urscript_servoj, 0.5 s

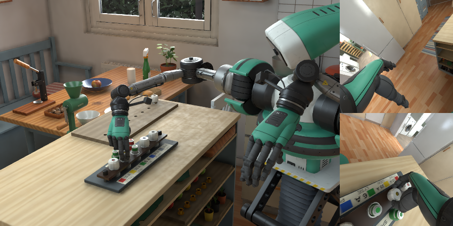R joints 107 99 -105 98 -61 65 120, 399 -459 69, -1 -1 -100, 62 78 -2, 30, tips 9 24 124, 24 67 125, 6 70 125, -10 42 56, -22 42 51. L joints 108 58 -68 122 79 -97 60, 442 171 298, 0 0 -100, -100 0 0, 96, tips 15 12 123, 21 -106 124, 4 -106 125, -13 -107 122, -28 -104 102. Torso joints 264. Base. Camera 1086 638 747, -59 -72 -38, -77 64 -2
servoj([1.8599, 1.7312, -1.8376, 1.7116, -1.0697, 1.1379, 2.0874]) # right
rq_move(176) # right
set_thumb([0.009, 0.024, 0.124]) # right
set_index([0.024, 0.067, 0.125]) # right
set_middle([0.006, 0.070, 0.125]) # right
set_ring([-0.010, 0.042, 0.056]) # right
set_little([-0.022, 0.042, 0.051]) # right
servoj([1.8882, 1.0147, -1.1875, 2.1222, 1.3868, -1.6963, 1.0536]) # left
rq_move(0) # left
set_thumb([0.015, 0.012, 0.123]) # left
set_index([0.021, -0.106, 0.124]) # left
set_middle([0.004, -0.106, 0.125]) # left
set_ring([-0.013, -0.107, 0.122]) # left
set_little([-0.028, -0.104, 0.102]) # left
set_torso([0.264])
set_base([0.000, 0.000, 0.0000])

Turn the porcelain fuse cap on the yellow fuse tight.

servoj([1.8463, 1.7622, -1.8253, 1.7550, -1.1109, 1.0728, 2.1855]) # right
rq_move(212) # right
set_thumb([0.009, 0.026, 0.123]) # right
set_index([0.024, 0.066, 0.125]) # right
set_middle([0.006, 0.068, 0.125]) # right
set_ring([-0.011, 0.042, 0.056]) # right
set_little([-0.021, 0.042, 0.051]) # right
servoj([1.8879, 1.0143, -1.1877, 2.1214, 1.3857, -1.6955, 1.0528]) # left
set_base([0.000, 0.000, -0.0004])
